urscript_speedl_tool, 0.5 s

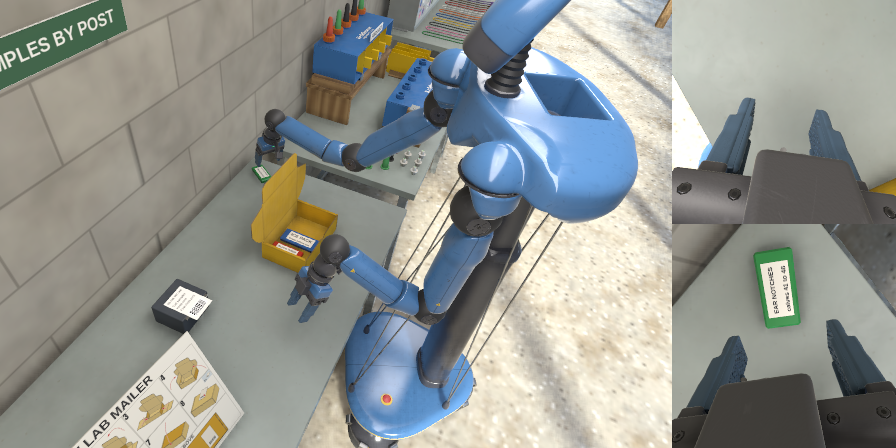R -166 1095 1447, -15 96 23, 83 0 56, 76. L -4 1045 719, -36 91 -21, -54 -2 84, 52. Base. Camera 1207, 7 70 71, 100 -9 0

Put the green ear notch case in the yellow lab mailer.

speedl(in_tool([0.003, -0.006, 0.011, -0.02, -0.01, 0.05]), a=5) # right
rq_move(50) # right
speedl(in_tool([0.000, 0.000, 0.000, 0.00, 0.00, 0.00]), a=5) # left
rq_move(113) # left
set_base([0.000, 0.000, 0.000])
